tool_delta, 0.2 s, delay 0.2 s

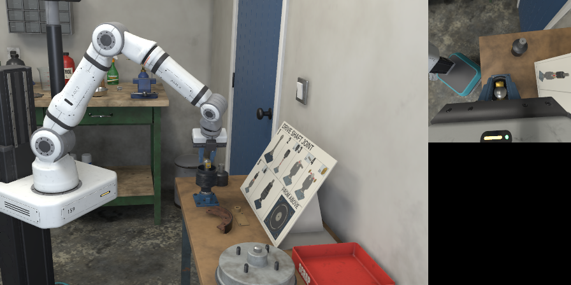R -7 497 1371, -8 90 43, 98 1 18, 27. Camera 648, 1 30 95, 100 -4 0

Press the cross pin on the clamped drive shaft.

R499496470488502517539
